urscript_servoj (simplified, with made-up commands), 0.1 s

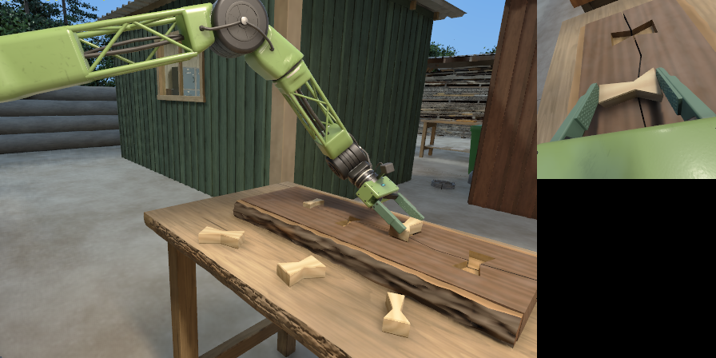R joints -1 69 70 -80 54 -49, 1129 -170 947, 30 -79 -54, -94 -35 -1, 93. Torso joints 816. Base. Camera 502 -739 1245, 37 90 -25, 93 -38 3
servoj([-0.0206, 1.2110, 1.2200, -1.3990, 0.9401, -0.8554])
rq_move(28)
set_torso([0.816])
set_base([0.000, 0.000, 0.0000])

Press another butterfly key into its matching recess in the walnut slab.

servoj([-0.0230, 1.2134, 1.2210, -1.4156, 0.9530, -0.8427])
rq_move(51)
set_base([0.000, 0.000, -0.0004])
